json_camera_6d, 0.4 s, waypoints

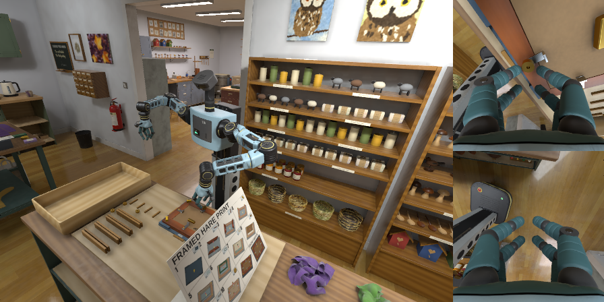R -567 -97 1515, -4 91 42, -91 -20 36, 12, tips 18 -14 131, 19 14 131, -19 14 131, -19 -14 131. L -123 270 1104, -14 81 57, -85 20 -50, 22, tips 18 19 131, 19 -19 131, -19 -19 131, -19 19 131. Base. Camera 787, 4 -91 -42
{"right": {"position": [-0.567, -0.097, 1.515], "rotation": [-0.408, 0.372, -0.834, -0.912, -0.204, 0.356], "gripper": 0.012, "thumb": [0.018, -0.014, 0.131], "index": [0.019, 0.014, 0.131], "middle": [-0.019, 0.014, 0.131], "ring": [-0.019, -0.014, 0.131]}, "left": {"position": [-0.123, 0.270, 1.104], "rotation": [0.514, 0.551, -0.657, -0.846, 0.199, -0.495], "gripper": 0.022, "thumb": [0.018, 0.019, 0.131], "index": [0.019, -0.019, 0.131], "middle": [-0.019, -0.019, 0.131], "ring": [-0.019, 0.019, 0.131]}, "base": [0.000, 0.000, 0.000]}

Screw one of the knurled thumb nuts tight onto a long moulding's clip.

{"right": {"position": [-0.568, -0.097, 1.515], "rotation": [-0.408, 0.372, -0.834, -0.912, -0.205, 0.355], "gripper": 0.012, "thumb": [0.018, -0.014, 0.131], "index": [0.019, 0.014, 0.131], "middle": [-0.019, 0.014, 0.131], "ring": [-0.019, -0.014, 0.131]}, "left": {"position": [-0.130, 0.277, 1.088], "rotation": [0.964, 0.168, 0.206, 0.118, 0.424, -0.898], "gripper": 0.022, "thumb": [0.018, 0.019, 0.131], "index": [0.019, -0.019, 0.131], "middle": [-0.019, -0.019, 0.131], "ring": [-0.019, 0.018, 0.131]}, "base": [0.000, 0.000, 0.000]}
